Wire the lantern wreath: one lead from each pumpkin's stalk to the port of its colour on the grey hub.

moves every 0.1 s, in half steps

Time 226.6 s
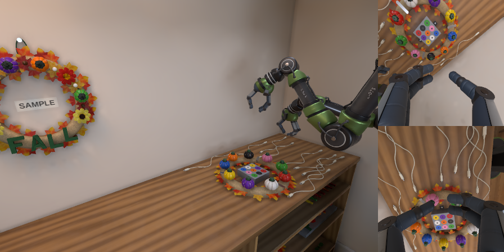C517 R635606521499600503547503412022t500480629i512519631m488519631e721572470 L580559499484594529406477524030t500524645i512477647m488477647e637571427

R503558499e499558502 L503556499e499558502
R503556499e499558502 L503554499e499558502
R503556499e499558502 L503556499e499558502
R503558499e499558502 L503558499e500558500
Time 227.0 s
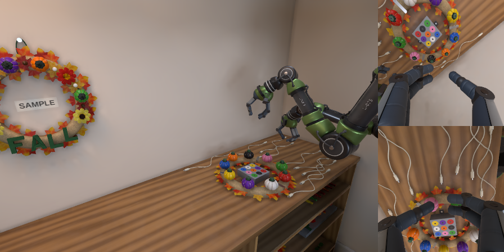C517 R635615521499600503547503412022t500480629i512519631m488519631e721581470 L580568499484594529406477524030t500524645i512477647m488477647e637581427

R503556499e499558502 L503556497e499558502
R503556499e499558502 L503556497e499558502
R503556499e497558501 L503556499e499558502
R503556499e497558501 L503556499e499558502
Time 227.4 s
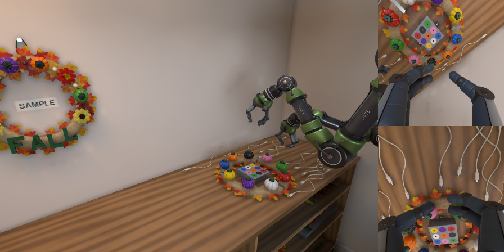C517 R635624521499600503547503412022t500480629i512519631m488519631e721590470 L580577499484594529406477524030t500524645i512477647m488477647e637590427

R501556498e497558501 L503556499e499558502
R501556498e497558501 L503556499e499558502
R501556498e497558501 L503556499e499558502
R503558499e499558502 L503556499e499558502
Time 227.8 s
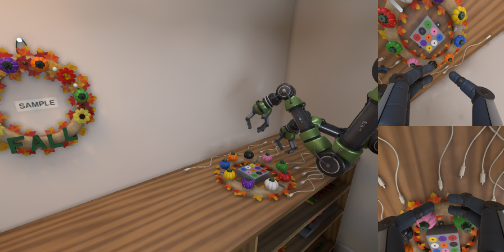C517 R635633521499600503547503412022t500480629i512519631m488519631e721599470 L580586499484594529406477524030t500524645i512477647m488477647e637599427

R502556501e499558502 L503554499e499558502
R502554501e499558502 L503554499e498556504
R503550499e497556501 L503550499e496556505
R503540499e497554503 L503540499e494552508
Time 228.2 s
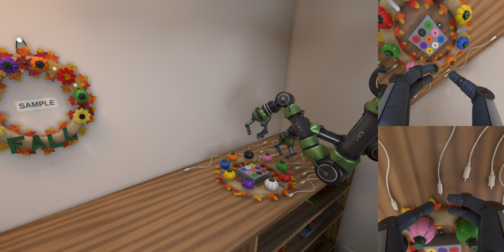C517 R635642521499600503547503412022t500480629i512519631m488519631e721608470 L580595499484594529406477524030t500524645i512477647m488477647e637608427

R503528499e497540503 L501528498e494538508
hold
hold
L503502499
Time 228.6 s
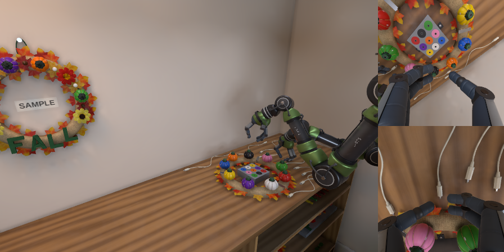C517 R635646521498600503547503412022t500480629i512519631m488519631e721613471 L580598499484594529406477524030t500524645i512477647m488477647e637613428

R501502498
hold
L503500499
hold
R502504501
